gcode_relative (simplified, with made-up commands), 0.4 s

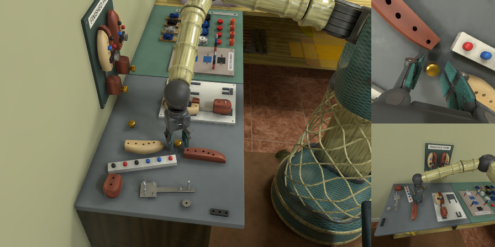R 752 -454 31, 0 0 -100, 86 -51 -1, 46. Base. Camera 1351 99 953, -53 -46 -71, -66 75 2

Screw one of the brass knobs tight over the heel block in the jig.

G91 G1 X0.0 Y-0.6 Z-0.1 A0.0 B0.1 C0.5 S0.1
